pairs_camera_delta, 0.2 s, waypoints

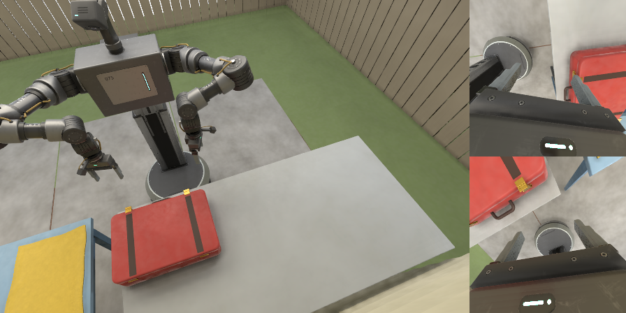R -573 94 1057, 8 70 71, -100 10 2, 100. L -172 -18 1120, 6 63 77, -2 77 -63, 100. Base. Camera 1146, -3 -57 -82

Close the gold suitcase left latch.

done
